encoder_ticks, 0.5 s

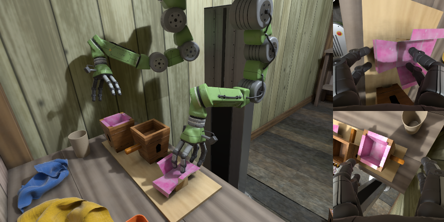R joints 32 -25 89 55 98 -158 125, 459 -307 241, 22 37 -90, 29 -91 -30, 126, tips 18 -74 147, 18 74 147, -18 74 147, -18 -74 147. L joints -6 -34 37 104 144 107 -28, 418 168 60, 33 0 -94, 94 0 33, 76, tips 19 48 147, 18 -44 144, -18 -44 145, -18 47 146. Torso joints 809. Base. Camera 850 569 542, -60 -69 -41, -73 68 -8
2413,1765,3062,2669,3157,250,3474,126,18,-74,147,18,74,147,-18,74,147,-18,-74,147,1975,1666,2470,3231,3687,3262,1732,76,19,48,147,18,-44,144,-18,-44,145,-18,47,146,809,0,0,2048

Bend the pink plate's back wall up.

2411,1768,3060,2668,3156,251,3474,126,18,-74,147,18,74,147,-18,74,147,-18,-74,147,1979,1684,2438,3205,3714,3208,1753,76,19,48,147,18,-44,144,-18,-45,145,-18,47,146,809,0,0,2048
